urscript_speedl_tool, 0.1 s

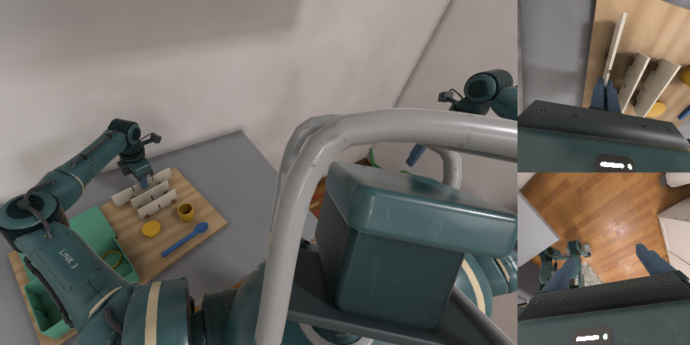R 492 449 496, 0 100 0, 97 0 24, 110. L -310 673 539, 0 100 -1, 68 -1 -73, 3. Base. Camera 725, 6 74 67, 100 -9 0

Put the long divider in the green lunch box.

speedl(in_tool([0.000, 0.000, 0.000, 0.00, 0.00, 0.00]), a=5) # right
rq_move(0) # right
speedl(in_tool([-0.002, 0.000, -0.125, 0.00, 0.00, 0.00]), a=5) # left
rq_move(255) # left
set_base([0.000, 0.000, 0.00])
